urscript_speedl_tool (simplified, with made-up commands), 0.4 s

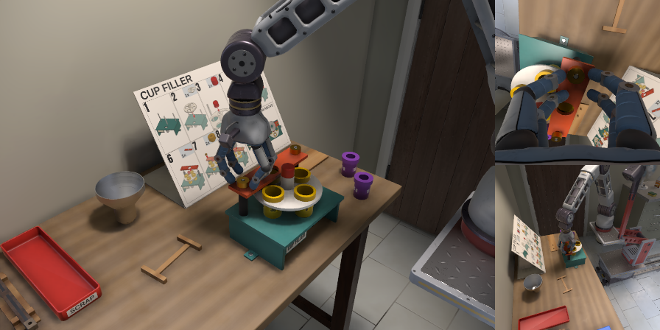R -6 495 721, 0 100 0, -91 0 42, 32, tips 18 -24 146, 18 24 147, -18 23 146, -18 -23 146. Base. Camera 657, 0 55 84, 100 1 0

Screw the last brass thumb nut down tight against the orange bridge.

speedl(in_tool([0.015, 0.032, 0.000, 0.01, 0.00, -2.08]), a=5)
rq_move(191)
set_thumb([0.000, 0.000, 0.000])
set_index([0.000, 0.000, 0.000])
set_middle([0.000, 0.000, 0.000])
set_ring([0.000, 0.000, 0.000])
set_base([0.000, 0.000, 0.000])
